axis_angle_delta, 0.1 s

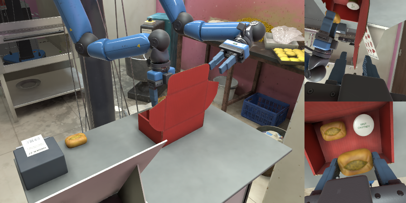R 505 -7 145, 14 0 -99, 3 -100 0, 69. L 599 159 273, 3 -90 -42, 100 3 0, 36. Base. Camera 1125 -506 604, -70 51 -50, 59 81 0

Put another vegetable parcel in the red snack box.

right position: -0.3 4.6 -0.1; rotation: 0.94 0.35 -0.07 0.3; gripper: 6.4
left position: 0.0 0.0 0.0
